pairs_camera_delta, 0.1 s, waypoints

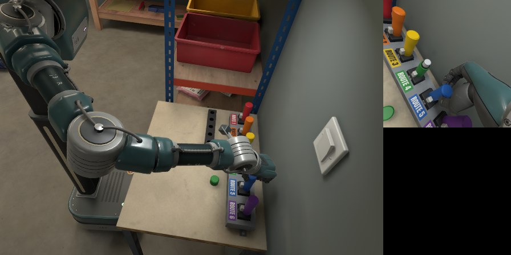R 193 155 756, -6 65 76, 92 -25 29, 22, tips 15 26 124, 24 64 125, 6 64 125, -10 43 56, -22 42 51. Base. Camera 786, 7 -66 -75

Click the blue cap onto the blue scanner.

position x=-4 y=+12 z=+15 rotation rx=-0.4 ry=-1.2 rz=-0.3 grip=-15 thumb thumb_x=+4 thumb_y=+34 thumb_z=-13 index index_x=-3 index_y=-17 index_z=-7 middle middle_x=-1 middle_y=-16 middle_z=-7 ring ring_x=+0 ring_y=-1 ring_z=+0 little little_x=+1 little_y=+0 little_z=+0 | base forward=+0 left=+0 turn_left=+0.0
